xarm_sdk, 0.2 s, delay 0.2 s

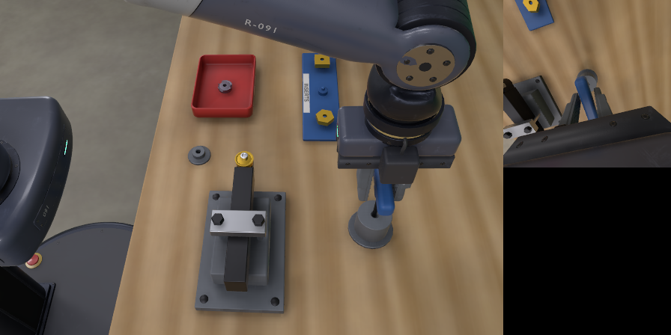R 641 -82 102, 3 -1 -100, 100 -6 3, 29. Base. Camera 516 -365 559, -5 57 -82, 100 0 -6
arm.set_servo_cartesian([641.3, -82.1, 102.2, 178.1, 0.4, 86.4])
arm.set_gripper_position(220)
base.move(0.0, 0.0, 0.0)

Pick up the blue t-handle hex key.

arm.set_servo_cartesian([641.7, -82.3, 95.9, 178.1, 0.4, 86.4])
base.move(0.1, 0.1, 0.0)
